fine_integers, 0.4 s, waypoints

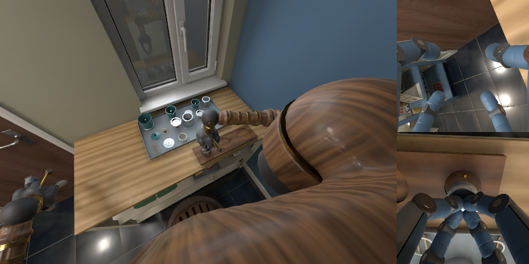R 410 -268 102, 0 0 -100, 70 72 0, 5, tips 0 -13 179, 13 0 179, 0 12 179, -12 0 179. L 561 578 154, 59 40 -71, 28 -92 -29, 90, tips 0 55 179, 54 0 179, 0 -55 179, -54 0 179. Base. Head -29 57. Camera 96 -34 859, 48 -26 -84, -48 -88 0
40972,-26755,10233,-11821,-29101,36,530,0,-1257,17863,1258,-4,17863,38,1232,17866,-1225,-1,17878,56065,57768,15417,-25888,-2340,-9436,8978,0,5486,17871,5442,3,17861,-1,-5451,17873,-5435,3,17862,0,0,0,-5005,9863

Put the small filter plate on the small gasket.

40913,-26721,9559,-11768,-28966,126,0,0,-761,17590,463,10,17461,36,405,17410,-461,0,17488,56037,57821,15393,-25892,-2346,-9443,8990,0,5484,17875,5447,3,17916,-1,-5360,17823,-5441,3,17916,-54,-40,0,-5001,9863
